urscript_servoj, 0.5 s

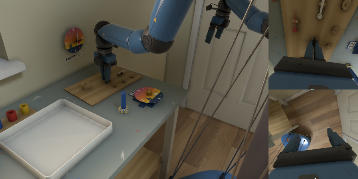R joints 5 13 94 4 -98 151, 546 -240 147, 16 5 -99, 43 -90 3, 94. L joints 19 14 72 0 -87 101, 496 361 33, 0 0 -100, -86 -51 0, 10. Torso joints 750. Base. Camera -411 560 544, 80 -30 -53, -34 -94 2
servoj([0.0808, 0.2233, 1.6485, 0.0620, -1.7119, 2.6318]) # right
rq_move(0) # right
servoj([0.3349, 0.2507, 1.2613, -0.0011, -1.5129, 1.7702]) # left
rq_move(229) # left
set_torso([0.750])
set_base([0.000, 0.000, 0.0000])

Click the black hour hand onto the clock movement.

servoj([0.0814, 0.2219, 1.6512, 0.0624, -1.7128, 2.6314]) # right
servoj([0.3128, 0.0097, 1.7327, 0.0178, -1.5565, 1.8348]) # left
rq_move(255) # left
